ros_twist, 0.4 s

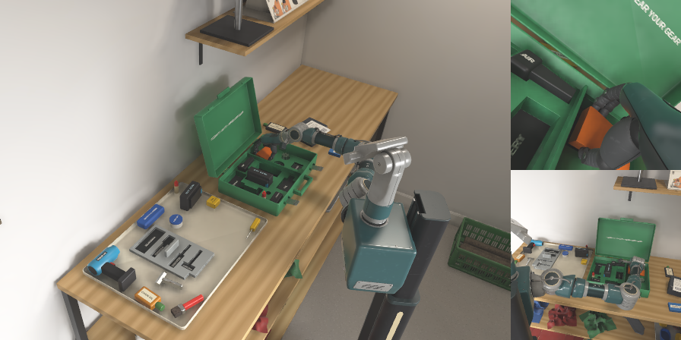R 374 -711 47, 19 -7 -98, 89 -40 20, 50, tips 15 15 124, 24 80 125, 6 80 125, -10 43 56, -22 42 51. Base. Camera 384 950 1284, 1 -78 -62, -100 -7 7

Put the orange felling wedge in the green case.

twist: {linear: {x: 0.000, y: 0.000, z: -0.016}, angular: {x: 0.00, y: 0.00, z: 0.00}}
gripper: {position: 0.036}
thumb: {thumb_x: -0.006, thumb_y: -0.060, thumb_z: 0.018}
index: {index_x: 0.003, index_y: 0.034, index_z: 0.007}
middle: {middle_x: 0.001, middle_y: 0.031, middle_z: 0.008}
ring: {ring_x: 0.000, ring_y: 0.000, ring_z: 0.000}
little: {little_x: 0.000, little_y: 0.000, little_z: 0.000}
cmd_vel: {linear: {x: 0.000, y: 0.000}, angular: {z: 0.000}}
